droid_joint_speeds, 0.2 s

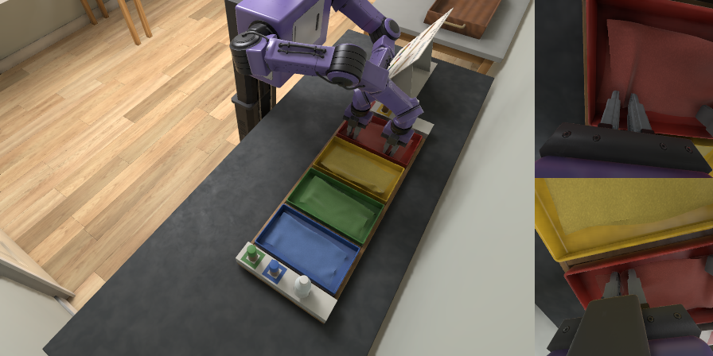R joints 102 -8 33 69 -32 -53 157, 528 -6 834, 0 0 -100, -100 4 0, 18. L joints 55 21 93 104 22 107 136, 372 -2 834, 0 0 -100, 100 -4 0, 18. Torso joints 811. Base. Camera 600 -894 1800, -33 45 -83, 82 57 -3

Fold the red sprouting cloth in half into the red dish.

[-0.04, -0.01, 0.01, -0.10, 0.04, -0.06, -0.04, 0.76, 0.00, 0.02, -0.01, 0.07, -0.02, 0.02, 0.04, 0.75, 0.000, 0.000, 0.000, 0.00]
